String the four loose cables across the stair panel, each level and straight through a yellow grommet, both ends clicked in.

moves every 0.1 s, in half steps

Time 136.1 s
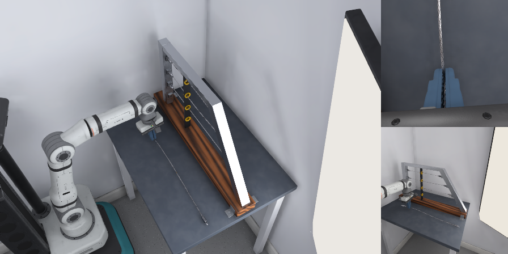C551 R456821497507600504419508442003e375766442

R547458510521504468500
R553472511522504466500
R553476511522504466500
R553478511522504466500
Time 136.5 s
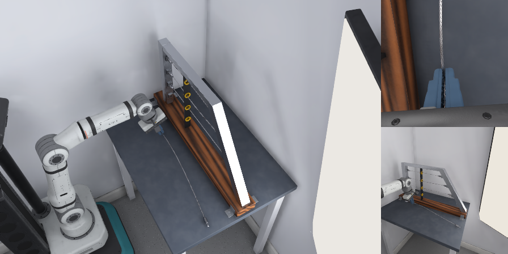C551 R466814499529594518422534448003e371765438

R553478511522504466500
R553476511522504464500
R553476511522504466500
R549476511522502466500
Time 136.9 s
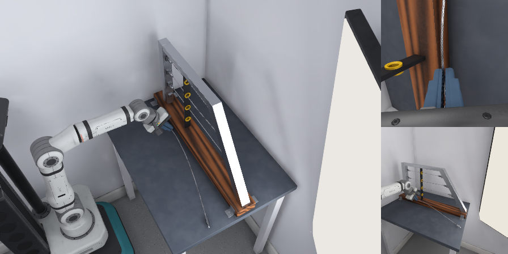C551 R476809501551580530432559457003e367765435

R551478511522502466500
R551476509522504464500
R549474509522504466500
R541478509519504471500
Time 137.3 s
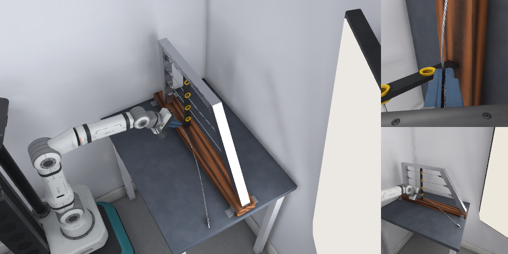C551 R487804503569561539448579469003e366765434

R531482507515502477500
R520490504
R508494500503500495500
hold
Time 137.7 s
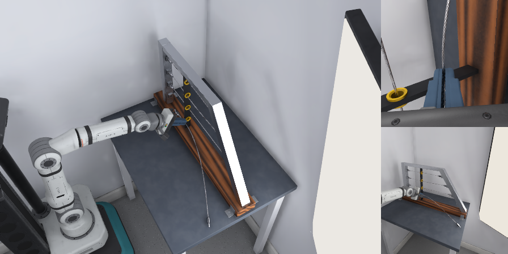C551 R491802504575550543456586475003e366765434

R498500500
hold
hold
hold
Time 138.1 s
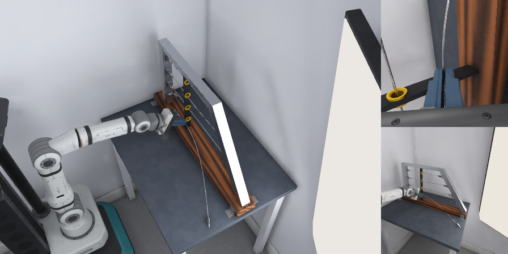C551 R491802504575550543456587475003e366765434

R503500497
R512500482
R522500464500502500500
R533500444
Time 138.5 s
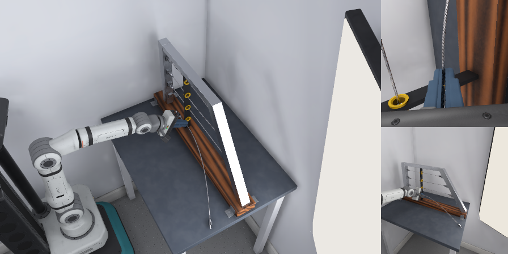C551 R493802501575550542456586476003e366765434

R544500432502502500500
R552504431
R553508444
R549516474500502498500
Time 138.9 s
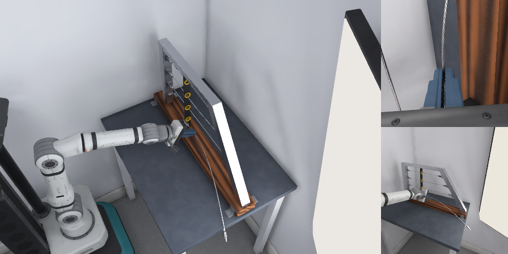C551 R503803488575550542456587477003e371765435

R542522503
R522518523
R502508527
R488500528
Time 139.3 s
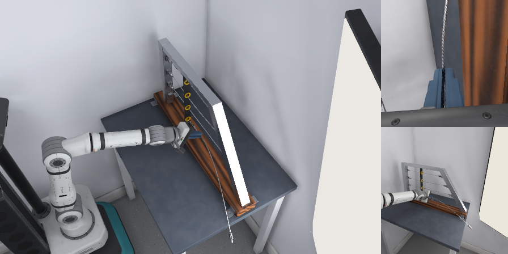C551 R508806490576549542456587477003e376766437

R486500528
R484498525
R485498521
R487500520
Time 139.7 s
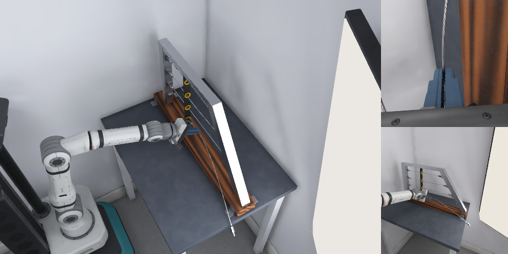C551 R505806495576549542456587477003e375766437

R489500520
R493500513
hold
hold
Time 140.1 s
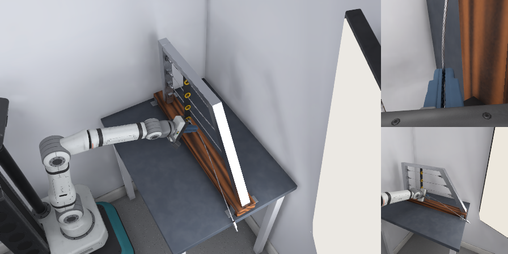C551 R504806498576549542456587477003e374766437

hold
hold
R493500513
R484500527
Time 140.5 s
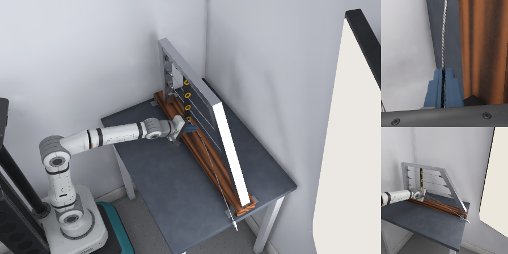C551 R503806499576549542456587477003e374766437

R477500538
R477498540
R480500537
R483500529
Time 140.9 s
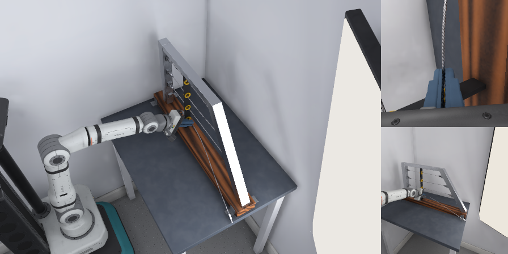C551 R499806507576549542456587477003e373766438

R490500516
R494498507
hold
hold
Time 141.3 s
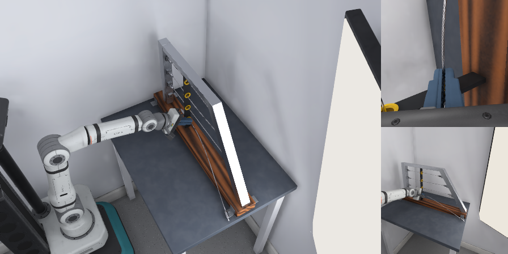C551 R498806508576549542456587477003e373766438

hold
R500500500500500500520
hold
hold
hold
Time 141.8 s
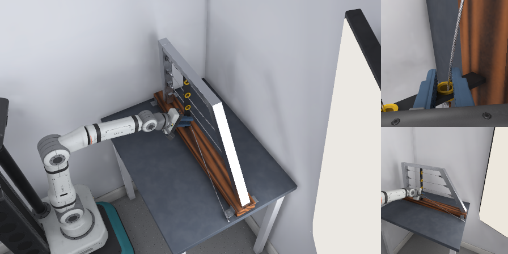C551 R498806508576549542456587477023e373766438

R498498498
R487492493
R474486486500500500512
R458476487503502503500
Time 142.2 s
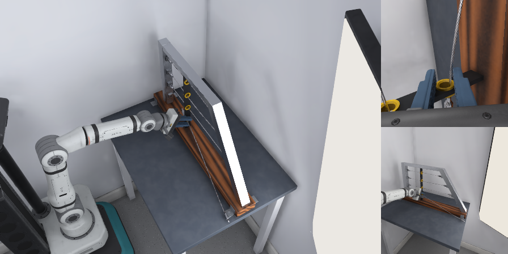C551 R495805507576549542456587477023e370765437

R448474495509508504500
R450478516515514507500
R460486534521518509500
R473494539519516508500
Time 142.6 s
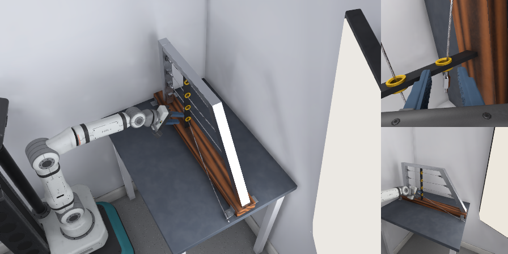C551 R486801509577549540451587490035e364765434

R479496532515512507500
R490498518509506504500
R496498507
hold
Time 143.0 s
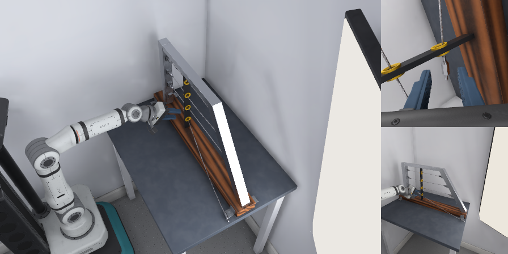C551 R483800514578548540448585499035e364765434

hold
R510506510498504500492
R520514521496508499500
R529520527494510499500
